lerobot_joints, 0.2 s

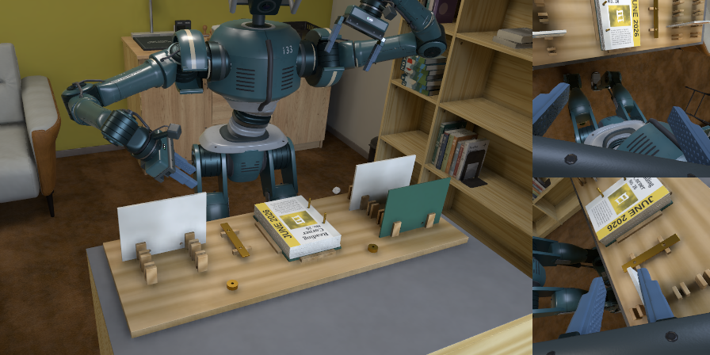R joints 59 67 -51 90 -56 89 125, 439 -287 1041, -10 72 -68, 96 -12 -27, 36. L joints 117 60 -64 120 -48 97 -115, 293 166 1268, 11 -41 -90, -21 -90 38, 110. Torso joints 422. Base. Camera 1456 -485 1609, -82 31 -48, 32 94 6
{"right_j1.pos": 58.6, "right_j2.pos": 67.2, "right_j3.pos": -50.9, "right_j4.pos": 89.9, "right_j5.pos": -55.7, "right_j6.pos": 89.4, "right_j7.pos": 124.9, "right_grip.pos": 33, "left_j1.pos": 117.2, "left_j2.pos": 59.6, "left_j3.pos": -63.5, "left_j4.pos": 119.7, "left_j5.pos": -47.9, "left_j6.pos": 97.2, "left_j7.pos": -114.7, "left_grip.pos": 100, "t1.pos": 421.9, "forward.pos": 0.0, "left.pos": 0.0, "turn_left.pos": 0.0}

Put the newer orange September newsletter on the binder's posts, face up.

{"right_j1.pos": 59.7, "right_j2.pos": 67.1, "right_j3.pos": -51.2, "right_j4.pos": 87.3, "right_j5.pos": -60.7, "right_j6.pos": 93.0, "right_j7.pos": 116.0, "right_grip.pos": 33, "left_j1.pos": 117.2, "left_j2.pos": 59.6, "left_j3.pos": -63.5, "left_j4.pos": 119.7, "left_j5.pos": -47.8, "left_j6.pos": 97.2, "left_j7.pos": -114.7, "left_grip.pos": 100, "t1.pos": 421.9, "forward.pos": 0.0, "left.pos": 0.0, "turn_left.pos": 0.0}
